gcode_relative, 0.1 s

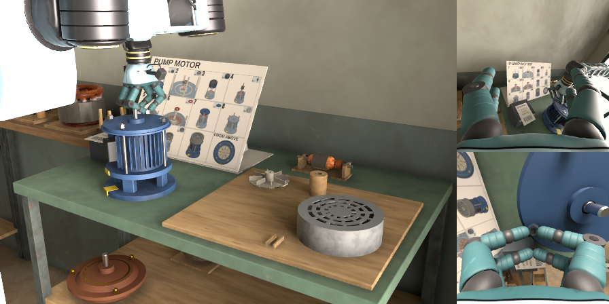R 468 54 164, 0 -1 -100, -99 13 0, 9, tips 19 -12 108, 19 13 108, -19 7 108, -19 -7 108. L 412 367 404, 80 -60 -7, -55 -77 31, 112, tips 19 66 131, 19 -66 131, -19 -66 131, -19 66 131. Base. Camera -441 -784 472, 80 51 -32, 54 -84 -1

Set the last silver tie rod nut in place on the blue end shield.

T1 G91 G1 X0.0 Y0.0 Z0.0 A0.0 B0.0 C0.0 S5.3
